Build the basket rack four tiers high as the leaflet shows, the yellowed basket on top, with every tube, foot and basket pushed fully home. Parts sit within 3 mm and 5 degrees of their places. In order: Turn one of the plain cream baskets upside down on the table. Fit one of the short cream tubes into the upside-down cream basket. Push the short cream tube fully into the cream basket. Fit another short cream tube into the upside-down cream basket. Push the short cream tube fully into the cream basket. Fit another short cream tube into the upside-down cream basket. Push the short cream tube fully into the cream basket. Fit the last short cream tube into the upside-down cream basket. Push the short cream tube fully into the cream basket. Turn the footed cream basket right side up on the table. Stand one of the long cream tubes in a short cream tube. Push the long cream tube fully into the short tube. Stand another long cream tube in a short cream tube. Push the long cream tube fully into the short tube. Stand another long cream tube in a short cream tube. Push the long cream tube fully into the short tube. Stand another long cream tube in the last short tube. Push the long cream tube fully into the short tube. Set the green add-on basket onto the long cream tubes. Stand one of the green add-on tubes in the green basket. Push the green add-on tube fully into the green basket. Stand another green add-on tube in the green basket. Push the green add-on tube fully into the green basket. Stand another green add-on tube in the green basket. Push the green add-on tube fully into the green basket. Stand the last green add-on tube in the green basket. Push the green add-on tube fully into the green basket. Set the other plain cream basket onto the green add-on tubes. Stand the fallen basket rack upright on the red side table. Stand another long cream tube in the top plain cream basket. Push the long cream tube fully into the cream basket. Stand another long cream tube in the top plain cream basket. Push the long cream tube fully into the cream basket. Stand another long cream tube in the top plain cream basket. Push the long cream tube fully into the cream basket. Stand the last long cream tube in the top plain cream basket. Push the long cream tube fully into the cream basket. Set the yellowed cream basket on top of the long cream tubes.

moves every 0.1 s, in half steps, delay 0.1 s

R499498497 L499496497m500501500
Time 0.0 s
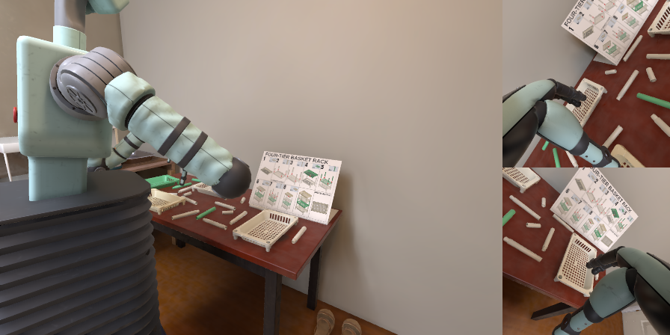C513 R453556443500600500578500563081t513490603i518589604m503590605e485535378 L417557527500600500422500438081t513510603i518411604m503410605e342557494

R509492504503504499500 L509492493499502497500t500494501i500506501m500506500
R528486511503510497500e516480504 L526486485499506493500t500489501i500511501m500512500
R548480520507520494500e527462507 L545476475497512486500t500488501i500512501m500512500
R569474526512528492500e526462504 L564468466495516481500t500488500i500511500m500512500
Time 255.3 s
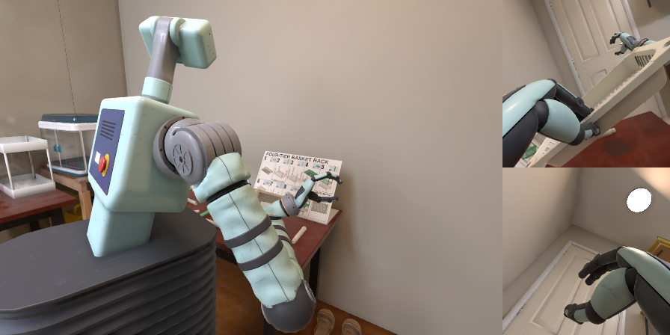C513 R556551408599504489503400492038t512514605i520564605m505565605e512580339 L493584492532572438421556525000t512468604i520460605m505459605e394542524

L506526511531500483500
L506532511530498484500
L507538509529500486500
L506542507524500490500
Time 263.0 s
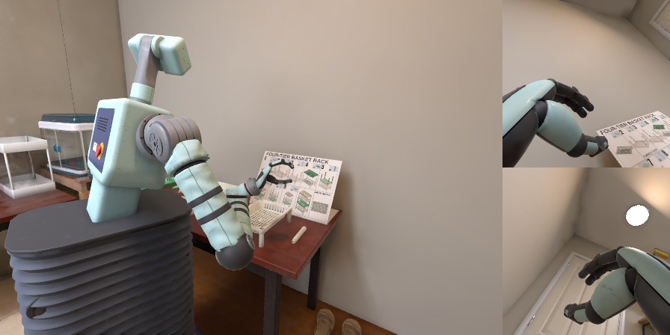C513 R529551450599504489503400493038t512514605i520564605m505565605e486580381 L442565551596528493471592475038t512486604i520436605m505435605e328573519

B502517500
hold
hold
hold
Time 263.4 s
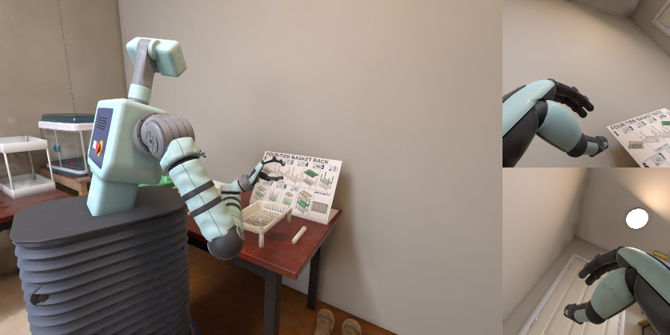C513 R525551457599504489503400492038t512514605i520564605m505565605e482580388 L437565558596529493471592476038t512486604i520436605m505435605e323573526

hold
hold
hold
hold
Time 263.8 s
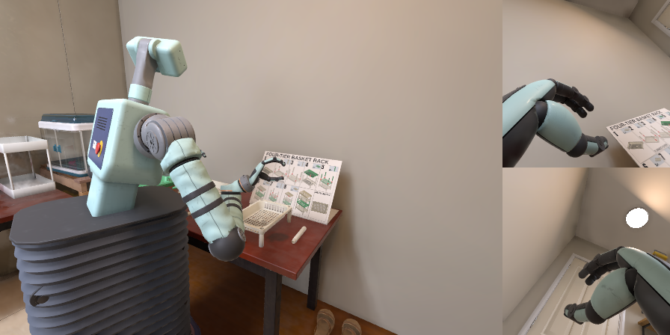C513 R525551457599504489503400492038t512514605i520564605m505565605e482580389 L437565558596529493471592476038t512486604i520436605m505435605e323573526

hold
R489502517498496506500t500495500i500505500m500505500
R478506538495494511500t500492500i500509500m500508500
R467512560491490516500
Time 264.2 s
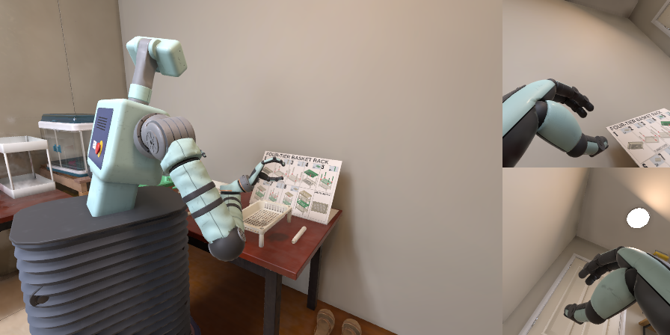C513 R524552459599506490505400493040t512513605i520566605m505566605e482581390 L438565557596529493471592476038t512486604i520436605m505435605e323573526

R458516576489486521500m500504500e495514559
R455518583487482525500e493512564
R457520584487482525500e487512564
R458522580487482527500e486510561
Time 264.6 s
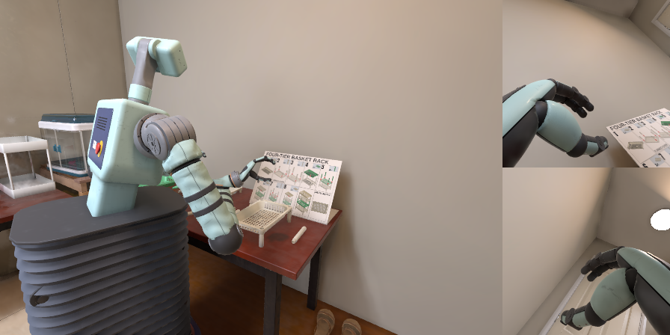C513 R515556475598521498521402502054t512506605i520573605m505573605e480584402 L438565557596529493471592476038t512486604i520436605m505435605e323573526

R460522581484480528500
R465522581482480527500
R468524578483480525500
R469524574483480525500e489498552
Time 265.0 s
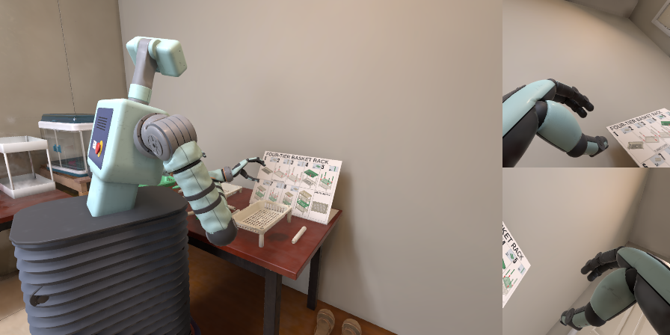C513 R507562494591540507538409518055t512506605i520573605m505573605e475586416 L438565557596529493471592476038t512486604i520436605m505435605e323573526

R473524571482480527500e492494551
R476526568482480527500e490492546
R480526563480480527500e491492544
R484528560480480527500e493490543
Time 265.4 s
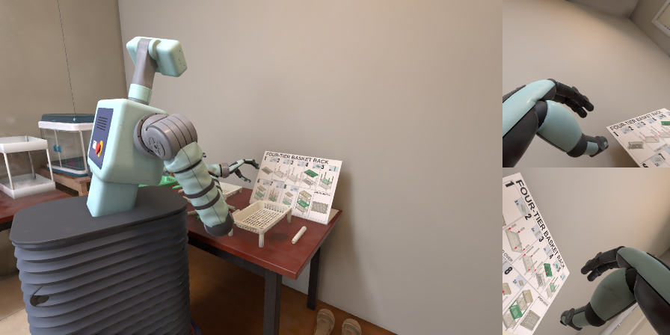C513 R500569510580558513551422536055t512506605i520573605m505573605e472585427 L438565557596529493471592476038t512486604i520436605m505435605e323572526

R489530558480482527500e496488542
R493530553479482526500e499484539
R498530547479484526500e502484538
R504530543478484528500e505482535
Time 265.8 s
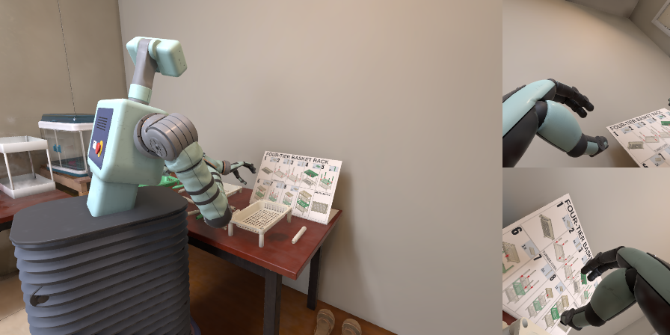C513 R497577523566574512558439554055t512506605i520573605m505573605e471582436 L437565557596529493471592476038t512486604i520436605m505435605e323573526

R512534540478484528500e510480534
R519536534479486526500e514478529
R526538526478488528500e516478528
R534540516478490528500e521476524
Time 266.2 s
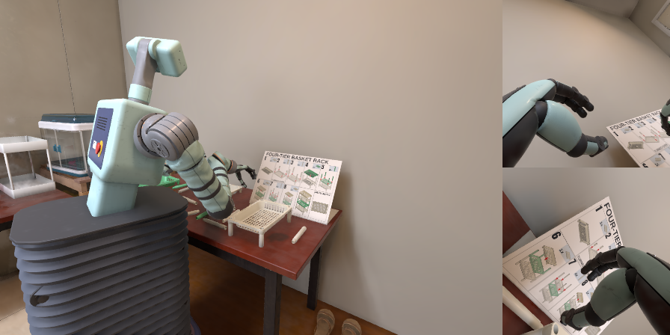C513 R499586533547588502561465571055t512506605i520573605m505573605e473577445 L437565557596529493471592476038t512486604i520436605m505435605e323573526

R542542509480492528500e536472517
R551544497482496527500e555464508
R555548488484498524500e561464499
R549548486488498519500e545474495
